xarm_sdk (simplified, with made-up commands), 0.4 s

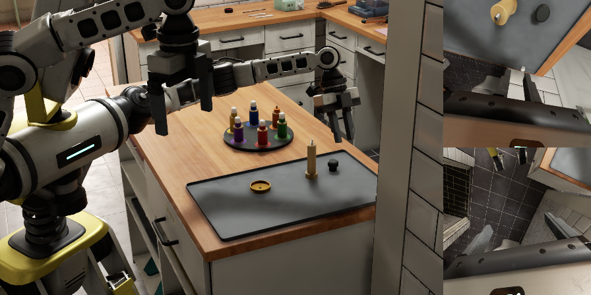R 404 5 432, 0 0 -100, 0 100 0, 110. L 404 620 147, 35 -19 -92, 47 88 -1, 27. Base. Camera 1071 -747 848, -56 71 -43, 80 60 -5
right.set_servo_cartesian([403.6, 4.9, 431.9, -180.0, 0.0, 180.0])
right.set_gripper_position(850)
left.set_servo_cartesian([403.6, 619.5, 147.0, -179.6, 23.3, 151.9])
left.set_gripper_position(209)
base.move(0.0, 0.0, 0.0)

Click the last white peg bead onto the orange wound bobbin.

right.set_servo_cartesian([403.6, 4.7, 431.9, -180.0, 0.0, 180.0])
left.set_servo_cartesian([494.0, 603.5, 122.6, -179.6, 28.9, 153.5])
